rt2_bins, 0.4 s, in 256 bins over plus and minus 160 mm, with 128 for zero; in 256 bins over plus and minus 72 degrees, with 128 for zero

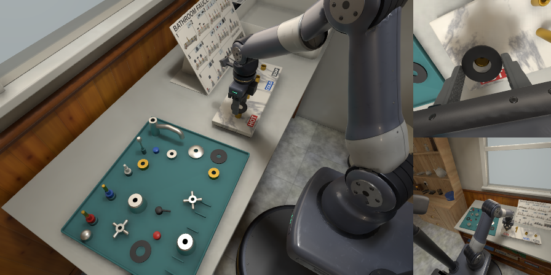R 474 -182 97, 1 1 -100, 0 -100 -1, 57. Base. Camera 250 404 749, 31 -50 -81, -86 -51 -2

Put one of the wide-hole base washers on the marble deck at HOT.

0 128 128 127 128 128 128 146 128 128 128
